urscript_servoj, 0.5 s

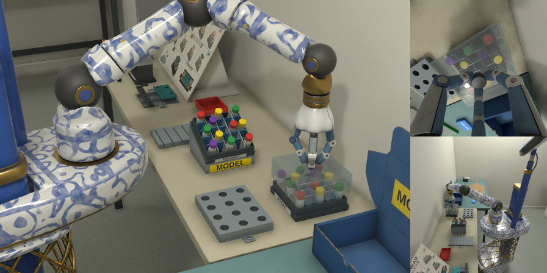R joints 10 59 -61 79 52 72 2, 458 -379 116, -1 0 -100, 23 -97 0, 20, tips 0 -18 146, 17 10 146, -15 9 146. Torso joints 526. Base. Camera -450 -1193 818, 52 71 -47, 80 -60 -2
servoj([0.1725, 1.0313, -1.0719, 1.3772, 0.9061, 1.2618, 0.0358])
rq_move(218)
set_thumb([0.000, -0.018, 0.146])
set_index([0.017, 0.010, 0.146])
set_middle([-0.015, 0.009, 0.146])
set_torso([0.526])
set_base([0.000, 0.000, 0.0000])

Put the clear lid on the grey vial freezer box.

servoj([0.1743, 1.0692, -1.0574, 1.3973, 0.9434, 1.2203, 0.0138])
rq_move(245)
set_thumb([0.000, 0.005, 0.132])
set_index([-0.013, -0.007, 0.125])
set_middle([0.014, -0.008, 0.124])
set_torso([0.524])
